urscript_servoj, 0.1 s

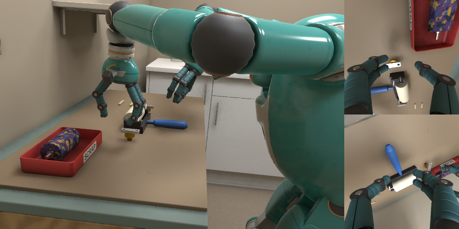R joints 114 35 -80 121 68 -75 36, 400 88 107, 43 27 -86, 10 94 34, 48, tips 0 -33 145, 12 32 146, -12 32 146. L joints 83 72 -56 99 -87 89 42, 515 266 87, 7 -9 -99, 100 -6 8, 57, tips 0 37 145, 12 -37 146, -12 -36 146. Torso joints 453. Base. Camera 254 934 309, 17 -94 -29, -98 -20 7
servoj([1.9914, 0.6065, -1.4043, 2.1107, 1.1802, -1.3165, 0.6322]) # right
rq_move(158) # right
set_thumb([0.000, -0.033, 0.145]) # right
set_index([0.012, 0.032, 0.146]) # right
set_middle([-0.012, 0.032, 0.146]) # right
servoj([1.4560, 1.2599, -0.9799, 1.7220, -1.5219, 1.5517, 0.7347]) # left
rq_move(140) # left
set_thumb([0.000, 0.037, 0.145]) # left
set_index([0.012, -0.037, 0.146]) # left
set_middle([-0.012, -0.036, 0.146]) # left
set_torso([0.453])
set_base([0.000, 0.000, 0.0000])

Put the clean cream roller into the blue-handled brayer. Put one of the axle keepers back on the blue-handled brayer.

servoj([2.0296, 0.5680, -1.4560, 2.1769, 1.1097, -1.3645, 0.5931]) # right
rq_move(157) # right
set_thumb([0.000, -0.034, 0.145]) # right
servoj([1.4833, 1.2152, -1.0199, 1.7441, -1.5318, 1.5936, 0.7857]) # left
set_thumb([0.000, 0.038, 0.145]) # left
set_index([0.012, -0.036, 0.146]) # left
